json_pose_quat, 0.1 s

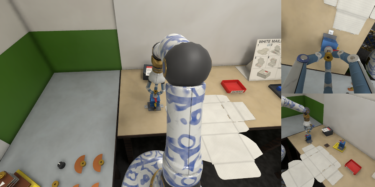R 505 -86 145, 0 1 -100, -89 45 1, 21, tips 0 -18 147, 17 10 146, -15 9 146. Base. Head -15 47. Camera 17 131 691, 66 -17 -73, -26 -97 0
{"arm": {"position": [0.505, -0.086, 0.145], "rotation": [0.000, 0.523, -0.852, -0.004], "gripper": 0.021, "thumb": [0.000, -0.018, 0.147], "index": [0.017, 0.010, 0.146], "middle": [-0.015, 0.009, 0.146]}, "base": [0.000, 0.000, 0.000], "head": [-0.258, 0.822]}

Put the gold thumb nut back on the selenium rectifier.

{"arm": {"position": [0.504, -0.086, 0.134], "gripper": 0.006, "thumb": [0.000, -0.014, 0.145], "index": [0.013, 0.007, 0.144], "middle": [-0.012, 0.006, 0.144]}}
